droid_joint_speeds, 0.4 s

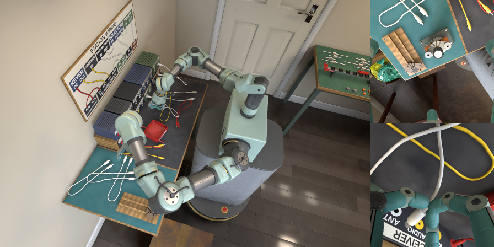R joints 90 38 -97 107 104 -96 2, 531 -170 60, 23 -1 -97, -13 99 -4, 1, tips 0 -13 132, 1 2 131, -9 5 131. L joints 120 49 -93 98 -118 136 -89, 457 282 310, 0 0 -100, 0 -100 0, 142, tips 0 82 147, 71 -41 147, -71 -41 147. Torso joints 263. Base. Camera 201 659 1190, 9 -55 -83, -97 -23 5

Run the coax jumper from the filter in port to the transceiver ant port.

[-0.22, -0.12, 0.05, -0.41, -0.20, 0.17, -0.30, 1.00, 0.000, 0.004, -0.002, -0.003, -0.002, -0.003, 0.005, -0.003, -0.003, 0.00, 0.00, 0.00, 0.00, 0.00, 0.00, 0.00, 0.00, 0.000, 0.000, 0.000, 0.000, 0.000, 0.000, 0.000, 0.000, 0.000, 0.000, 0.000, 0.000, 0.000]
